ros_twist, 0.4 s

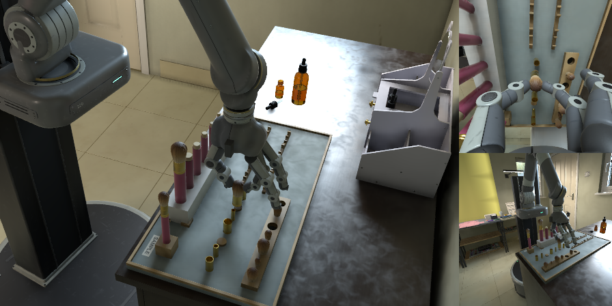R 524 44 94, 4 1 -100, 98 17 4, 20, tips 0 -22 174, 30 94 176, 0 21 177, -30 94 176. Base. Camera 893 -697 865, -36 68 -64, 87 49 3

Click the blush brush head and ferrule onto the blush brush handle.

twist: {linear: {x: -0.083, y: -0.025, z: 0.152}, angular: {x: 0.00, y: 0.00, z: 0.00}}
gripper: {position: 0.005}
thumb: {thumb_x: 0.000, thumb_y: 0.000, thumb_z: 0.000}
index: {index_x: 0.000, index_y: 0.000, index_z: 0.000}
middle: {middle_x: 0.000, middle_y: 0.000, middle_z: 0.000}
ring: {ring_x: 0.000, ring_y: 0.000, ring_z: 0.000}
cmd_vel: {linear: {x: 0.000, y: 0.000}, angular: {z: 0.000}}
